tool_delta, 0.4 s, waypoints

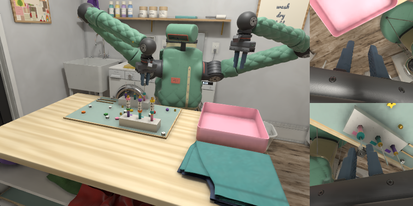R -48 303 1096, -8 99 15, -89 0 -45, 19. L 430 171 1004, 0 100 0, -52 0 85, 27. Camera 1322, 1 36 93, 100 -3 0

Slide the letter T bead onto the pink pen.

R507500539500500500495 L500500500
